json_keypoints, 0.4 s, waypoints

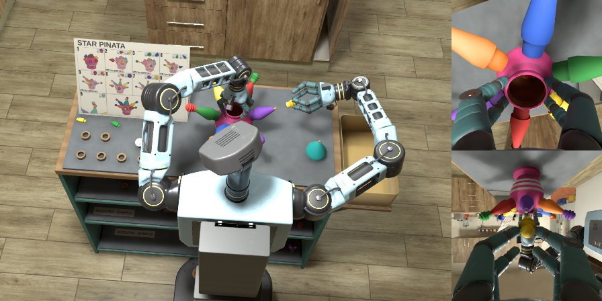R 506 -200 1092, -7 96 -28, -100 -8 0, 22, tips 19 -17 131, 19 20 131, -19 17 131, -19 -19 131. L 487 12 1032, 0 0 -100, 27 96 0, 53, tips 19 35 131, 19 -35 131, -19 -36 131, -19 36 131. Base. Camera -635 45 2566, 53 -1 -85, 5 -100 4
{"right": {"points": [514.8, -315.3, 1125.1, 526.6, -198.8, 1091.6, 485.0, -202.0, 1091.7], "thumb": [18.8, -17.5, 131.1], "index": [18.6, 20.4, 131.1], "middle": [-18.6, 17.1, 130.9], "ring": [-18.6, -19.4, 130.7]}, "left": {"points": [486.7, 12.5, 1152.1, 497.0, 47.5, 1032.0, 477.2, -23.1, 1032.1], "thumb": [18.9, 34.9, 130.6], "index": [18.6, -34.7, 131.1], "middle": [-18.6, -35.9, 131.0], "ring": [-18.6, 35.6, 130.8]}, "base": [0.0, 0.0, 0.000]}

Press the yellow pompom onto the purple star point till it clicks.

{"right": {"points": [518.2, -297.0, 1110.6, 527.6, -180.2, 1078.4, 488.4, -183.5, 1078.7], "thumb": [18.9, -16.7, 131.0], "index": [18.6, 18.9, 130.7], "middle": [-18.6, 16.7, 130.3], "ring": [-18.6, -19.4, 131.2]}, "left": {"points": [487.6, 12.3, 1144.5, 495.4, 40.8, 1024.5, 479.4, -15.8, 1024.5], "thumb": [18.4, 23.0, 128.3], "index": [18.6, -17.4, 127.5], "middle": [-18.6, -15.5, 127.4], "ring": [-18.6, 16.9, 127.4]}, "base": [0.0, -0.1, 0.000]}
